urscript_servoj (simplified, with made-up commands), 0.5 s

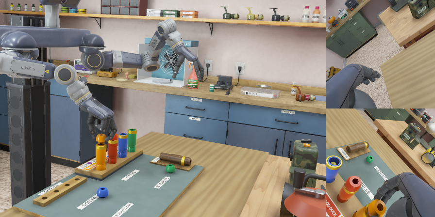R joints 69 98 -96 106 89 -45 15, 492 -231 150, -1 4 -100, 91 42 0, 26, tips 15 24 124, 24 65 125, 6 65 125, -10 42 56, -22 42 51. L joints 48 92 -55 88 63 -98 39, 560 275 315, -1 0 -100, -99 -17 1, 96, tips 15 12 123, 21 -106 124, 4 -106 125, -13 -107 122, -28 -104 102. Torso joints 534. Base. Camera 1200 -1142 511, -46 86 -22, 88 48 6
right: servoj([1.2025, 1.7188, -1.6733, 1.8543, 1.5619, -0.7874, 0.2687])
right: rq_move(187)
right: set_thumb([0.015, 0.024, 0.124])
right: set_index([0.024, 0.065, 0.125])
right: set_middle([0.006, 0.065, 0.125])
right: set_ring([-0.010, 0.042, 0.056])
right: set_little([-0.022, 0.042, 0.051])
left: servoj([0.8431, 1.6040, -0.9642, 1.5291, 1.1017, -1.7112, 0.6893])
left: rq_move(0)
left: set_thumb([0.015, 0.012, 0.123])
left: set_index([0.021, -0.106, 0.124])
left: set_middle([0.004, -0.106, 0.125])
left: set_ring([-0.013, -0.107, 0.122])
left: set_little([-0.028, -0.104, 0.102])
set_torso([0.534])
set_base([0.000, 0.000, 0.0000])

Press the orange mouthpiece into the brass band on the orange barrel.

right: servoj([1.2031, 1.6877, -1.6978, 1.8491, 1.5379, -0.7695, 0.2653])
right: rq_move(226)
right: set_thumb([0.019, 0.056, 0.113])
right: set_index([0.021, 0.048, 0.119])
right: set_middle([0.006, 0.052, 0.119])
right: set_ring([-0.010, 0.043, 0.056])
right: set_little([-0.021, 0.041, 0.052])
